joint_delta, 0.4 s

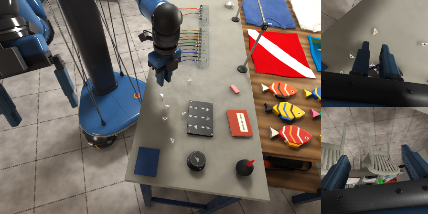R joints 11 22 123 0 -114 4, 569 -314 311, 51 -10 -85, 26 97 4, 94. L joints -24 18 93 0 -109 24, 505 28 106, 3 -1 -100, -1 100 -1, 21. Torso joints 722. Camera 854 -272 623, -43 36 -83, 61 79 3

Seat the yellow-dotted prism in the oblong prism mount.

R500500499501501500500 L500485403501600502500
